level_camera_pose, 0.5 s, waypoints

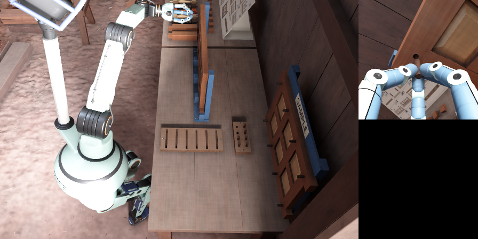R 58 993 1397, 99 13 0, -13 99 1, 4, tips 0 -10 146, 9 5 146, -8 5 146. Base. Camera 1289, 0 81 59, 100 0 0
R515748599599513500487599501004t500500500i500500500m500500500 B500500500

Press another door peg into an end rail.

R516748599600510501490600500010t500517490i478485483m521488485
